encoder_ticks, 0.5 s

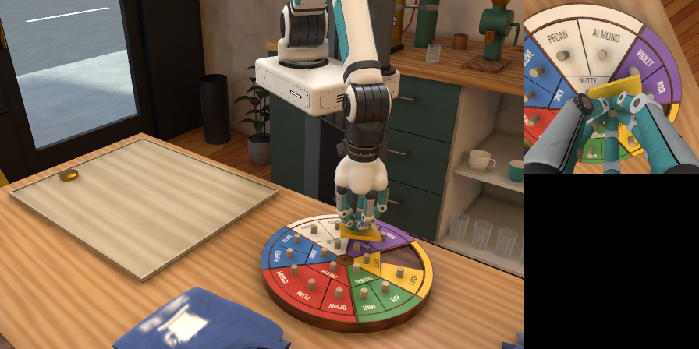R joints -69 42 95 0 44 -42, 264 536 84, 0 -1 -100, -37 93 -1, 7, tips 0 -11 147, 12 -4 147, 7 10 146, -6 9 147, -10 -3 147. Torso joints 758. Base. Camera 803 1179 637, -40 -79 -47, -88 47 -3
1261,2521,3126,2045,2545,1570,7,0,-11,147,12,-4,147,7,10,146,-6,9,147,-10,-3,147,758,0,0,2048

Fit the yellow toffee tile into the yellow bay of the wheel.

1187,2621,2972,2051,2594,1747,0,0,2,139,-7,3,134,-4,-5,135,6,-8,134,8,2,134,758,0,0,2048
